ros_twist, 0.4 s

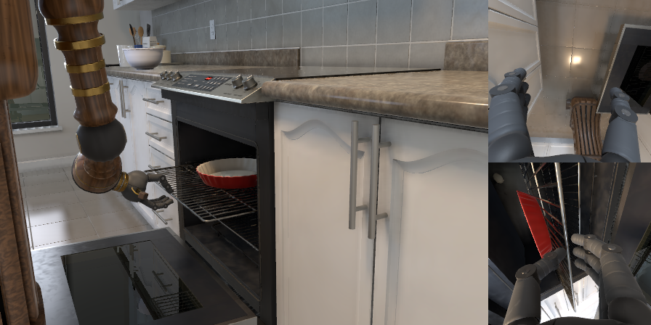R 460 -513 562, 14 -89 -44, 0 45 -89, 11, tips 0 -15 144, 23 12 147, 0 13 146, -23 15 146. L 700 237 788, 0 0 -100, 0 -100 0, 126, tips 0 76 145, 23 -74 147, 0 -74 147, -23 -74 147. Camera -820 -133 975, 87 -44 -24, -46 -89 -3

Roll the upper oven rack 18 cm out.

right_twist: {linear: {x: 0.000, y: 0.103, z: 0.077}, angular: {x: 0.50, y: -0.01, z: 0.00}}
right_gripper: {position: 0.055}
right_thumb: {thumb_x: 0.000, thumb_y: -0.042, thumb_z: 0.001}
right_index: {index_x: 0.000, index_y: 0.043, index_z: -0.001}
right_middle: {middle_x: 0.000, middle_y: 0.044, middle_z: 0.000}
right_ring: {ring_x: 0.000, ring_y: 0.040, ring_z: 0.001}
left_twist: {linear: {x: 0.000, y: 0.000, z: 0.000}, angular: {x: 0.00, y: 0.00, z: 0.00}}
left_gripper: {position: 0.126}
left_thumb: {thumb_x: 0.000, thumb_y: 0.000, thumb_z: 0.000}
left_index: {index_x: 0.000, index_y: 0.000, index_z: 0.000}
left_middle: {middle_x: 0.000, middle_y: 0.000, middle_z: 0.000}
left_ring: {ring_x: 0.000, ring_y: 0.000, ring_z: 0.000}
